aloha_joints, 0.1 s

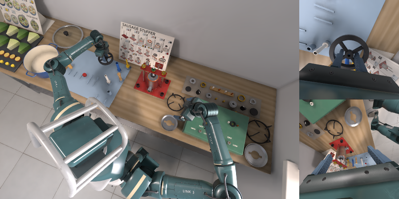R joints 127 56 -111 107 -56 72 -44, 441 -185 326, 10 41 -91, -100 2 -10, 110. L joints 84 68 -81 78 -94 93 -61, 485 477 175, 0 1 -100, 95 31 1, 33. Torso joints 445. Base. Camera 137 -178 1081, 29 20 -93, 61 -80 2
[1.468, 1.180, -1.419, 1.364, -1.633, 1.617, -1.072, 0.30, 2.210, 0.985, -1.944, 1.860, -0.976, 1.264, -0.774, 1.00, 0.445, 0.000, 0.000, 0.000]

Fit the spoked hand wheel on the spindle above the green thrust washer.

[1.543, 1.106, -1.451, 1.403, -1.601, 1.661, -0.963, 0.00, 2.212, 0.985, -1.944, 1.860, -0.975, 1.265, -0.774, 1.00, 0.445, 0.000, 0.000, 0.000]
